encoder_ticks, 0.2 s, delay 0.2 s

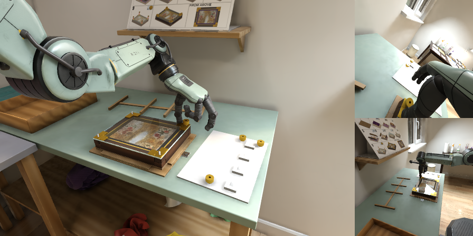R joints -30 31 61 -38 -94 92, 658 187 73, 1 -2 -100, 43 -90 2, 84, tips 19 4 149, 31 107 150, 8 108 150, -13 48 79. Torso joints 740. Base. Camera 242 -281 411, 53 71 -46, 79 -61 -3
1705,2401,2740,1612,977,3099,84,19,4,149,31,107,150,8,108,150,-13,48,79,740,0,0,2048

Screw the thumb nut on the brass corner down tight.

1718,2414,2717,1612,993,3095,84,19,4,149,31,108,150,8,108,150,-13,48,80,740,0,0,2048
